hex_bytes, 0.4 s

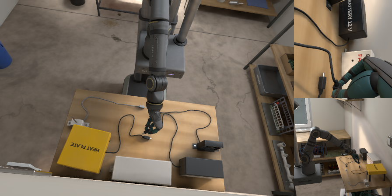R 81 688 197, -42 87 -25, 53 1 -85, 1, tips 13 30 105, 13 50 105, 6 38 53. Base. Camera 751, 10 89 45, 99 -11 0

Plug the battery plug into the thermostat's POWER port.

6E284C8896447D04EDFFF800800800800800800800800800800800800
